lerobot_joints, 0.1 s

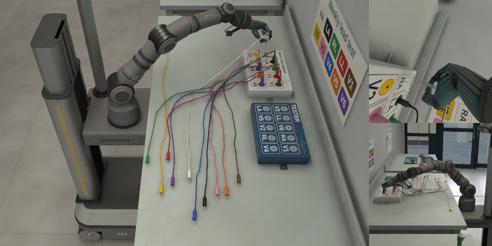R joints -13 38 29 63 -79 46 7, 664 211 957, 58 -61 -54, 74 67 3, 1, tips 15 29 90, 15 48 91, 5 37 53. Torso joints 358. Base. Camera 332 -1189 1917, -1 69 -72, 100 1 -1
{"j1.pos": -13.3, "j2.pos": 37.6, "j3.pos": 29.2, "j4.pos": 62.8, "j5.pos": -79.3, "j6.pos": 46.1, "j7.pos": 7.2, "grip.pos": 1, "thumb_x.pos": 14.6, "thumb_y.pos": 29.0, "thumb_z.pos": 89.7, "index_x.pos": 15.3, "index_y.pos": 48.3, "index_z.pos": 91.1, "middle_x.pos": 5.5, "middle_y.pos": 37.4, "middle_z.pos": 52.6, "t1.pos": 358.1, "forward.pos": 0.0, "left.pos": 0.0, "turn_left.pos": 0.0}

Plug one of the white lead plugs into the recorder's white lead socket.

{"j1.pos": -13.0, "j2.pos": 40.3, "j3.pos": 26.7, "j4.pos": 62.0, "j5.pos": -83.3, "j6.pos": 42.3, "j7.pos": 6.5, "grip.pos": 1, "thumb_x.pos": 15.6, "thumb_y.pos": 33.5, "thumb_z.pos": 88.2, "index_x.pos": 16.3, "index_y.pos": 43.3, "index_z.pos": 88.6, "middle_x.pos": 5.5, "middle_y.pos": 37.4, "middle_z.pos": 52.5, "t1.pos": 358.2, "forward.pos": -0.1, "left.pos": 0.0, "turn_left.pos": 0.0}
